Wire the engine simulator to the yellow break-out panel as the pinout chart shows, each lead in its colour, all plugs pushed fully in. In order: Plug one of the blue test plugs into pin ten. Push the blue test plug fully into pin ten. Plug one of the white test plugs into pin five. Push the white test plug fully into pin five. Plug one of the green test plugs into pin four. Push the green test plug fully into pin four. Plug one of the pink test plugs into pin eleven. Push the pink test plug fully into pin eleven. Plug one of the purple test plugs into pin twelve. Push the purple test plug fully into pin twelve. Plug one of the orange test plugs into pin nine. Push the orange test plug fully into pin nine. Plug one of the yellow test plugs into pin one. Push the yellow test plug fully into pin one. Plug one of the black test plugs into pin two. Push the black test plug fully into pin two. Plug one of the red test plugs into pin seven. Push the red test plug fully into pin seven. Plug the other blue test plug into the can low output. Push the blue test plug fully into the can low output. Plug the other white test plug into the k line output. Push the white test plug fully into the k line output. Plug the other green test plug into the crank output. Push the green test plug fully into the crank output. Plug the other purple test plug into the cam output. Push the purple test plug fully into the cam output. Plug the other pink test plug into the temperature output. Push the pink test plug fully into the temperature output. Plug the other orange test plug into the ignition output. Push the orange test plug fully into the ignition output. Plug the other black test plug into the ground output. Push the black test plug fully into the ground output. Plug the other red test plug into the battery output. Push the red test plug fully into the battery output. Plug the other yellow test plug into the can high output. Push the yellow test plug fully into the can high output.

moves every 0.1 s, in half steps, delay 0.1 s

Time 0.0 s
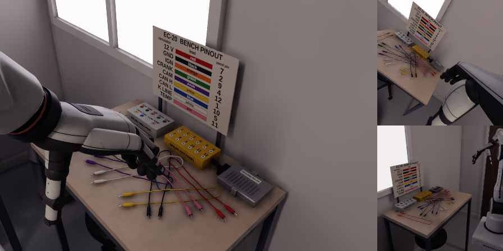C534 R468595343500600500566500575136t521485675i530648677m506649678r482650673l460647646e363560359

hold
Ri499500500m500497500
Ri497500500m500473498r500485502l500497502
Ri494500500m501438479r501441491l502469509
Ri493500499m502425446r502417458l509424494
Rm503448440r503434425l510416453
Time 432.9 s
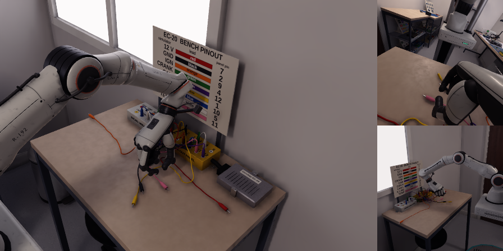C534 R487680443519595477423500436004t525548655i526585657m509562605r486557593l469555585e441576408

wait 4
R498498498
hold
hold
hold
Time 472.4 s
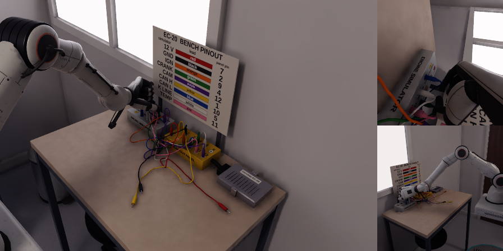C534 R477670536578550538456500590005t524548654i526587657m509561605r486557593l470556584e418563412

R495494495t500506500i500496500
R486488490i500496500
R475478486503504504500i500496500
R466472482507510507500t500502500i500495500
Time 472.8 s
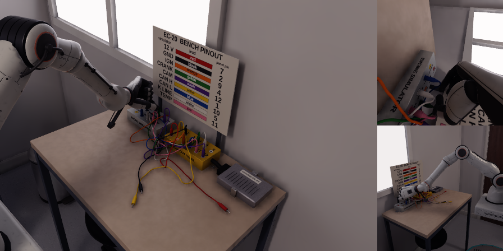C534 R475669536578550538456500590000t524553654i526584657m509561605r486557594l470555585e417562412

R462468481512518510500t500502500i500495500
R461470479517526515500t500503500i500495500
R468476480523534522500t500503500i501494499
R477486478525540526500t500503500i501495499
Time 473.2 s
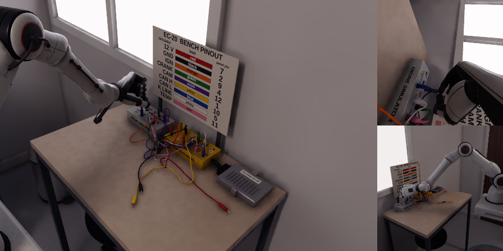C534 R466663531577555532471486595000t524556654i526578657m509561605r486557594l470555585e410555409

R488496478528544527500t500499500i500499499
R494502479530544527500t501505497i501494497m500501499r500500498l501500499
R498506478530544527500t501508496i501492496m500500495r500500496l501501496
R497504476527544525500t502517491i503484490r500500496
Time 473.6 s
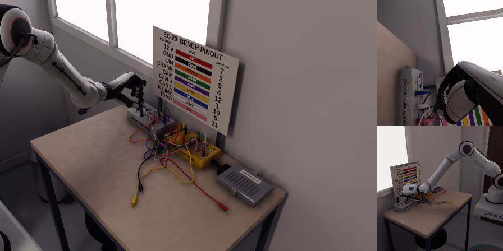C534 R464663526572566521507463593000t525558654i527574656m509562604r486557593l470555584e405556410

R499504476528546527500t502513494i503488493m500500495r500500496l501501496
R500504478528544527500t501508496i502493496m500500495r500500496l501501496
R499506476528544527500t500501499i498498499m500500496r500500496
R499506474530546527500t499498500i495502500m500500496r500501496l500501497
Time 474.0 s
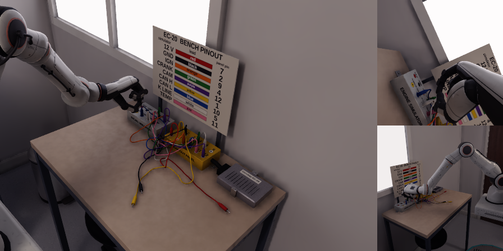C534 R463665521562577514544451575000t525559653i531574656m509562597r486557587l470557578e402557412

R499506474528546527500m500500496r500501496l500501497
R501506473528544527500t500499500m500501497r499502498l500501498
R501506473528544527500m500501501l500500501
R501506473528546527500t501509495i502491495m500500503r500501502l500499502
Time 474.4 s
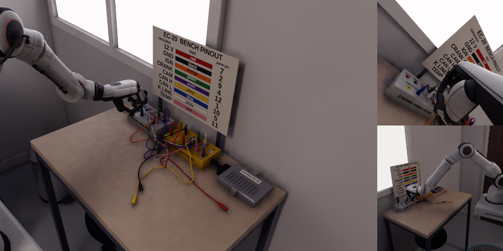C534 R462667516549586514575451544000t524556654i528576656m509562593r486558583l470558575e400557412

R499508472528544527500t503519490i504483489m500500502r500501501l501499501
R499508472528544529500t503521488i503481487m500501497r500501497l501501497
R501508471528544529500t503515492i504486491m500500496
R501508471528544527500t502509495i503491494m500500496r499501496l500501497
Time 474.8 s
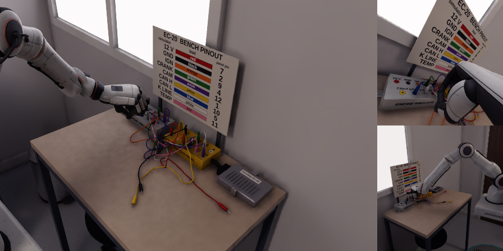C534 R461669511536591519591461512000t524559652i527573655m509563594r486559584l470558576e400557412

R500512469528544527500t502504497i503495497m500501496r499501496l500501497
R500516467528544529500t501500499i502500499m500501496l500501497
R500520469526540528500t500495501i498505501m500501496r500501497l499501497
R501520473521534522500t499496501m500501500r500502500l500500501
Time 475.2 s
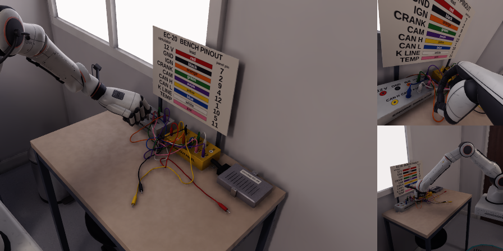C534 R460672506524593529595483475000t524558652i530574655m509564588r485560578l469560571e402556411

R498518480515524515500m500500505r500500504l501499504
R499512484508516511500t501508497i501491496m500499507r500499506l502498505
R500506490503508506500t500500501i499500501m500498517r501496514l501496512
R501500496t500499502i499501502
